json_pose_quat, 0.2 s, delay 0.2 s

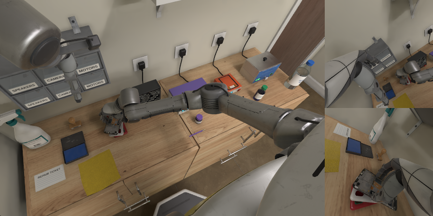R 648 182 59, 1 2 -100, 57 82 2, 54, tips 13 16 134, 26 84 135, 7 87 135, -11 46 60. L 516 223 524, 0 0 -100, -100 0 0, 104, tips 9 10 133, 25 -112 135, 6 -113 135, -11 -113 131. Camera 132 166 882, 49 -25 -84, -43 -90 2
{"right": {"position": [0.648, 0.182, 0.059], "rotation": [0.001, 0.299, 0.954, 0.009], "gripper": 0.054, "thumb": [0.013, 0.016, 0.134], "index": [0.026, 0.084, 0.135], "middle": [0.007, 0.087, 0.135], "ring": [-0.011, 0.046, 0.060]}, "left": {"position": [0.516, 0.223, 0.524], "rotation": [0.001, 0.707, -0.707, 0.000], "gripper": 0.104, "thumb": [0.009, 0.010, 0.133], "index": [0.025, -0.112, 0.135], "middle": [0.006, -0.113, 0.135], "ring": [-0.011, -0.113, 0.131]}}

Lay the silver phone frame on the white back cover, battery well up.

{"right": {"position": [0.648, 0.180, 0.044], "rotation": [0.005, 0.295, 0.956, 0.007], "gripper": 0.039, "thumb": [0.013, 0.029, 0.133], "index": [0.025, 0.078, 0.134], "middle": [0.007, 0.081, 0.134], "ring": [-0.011, 0.045, 0.061]}, "left": {"rotation": [0.000, 0.707, -0.707, 0.000]}}
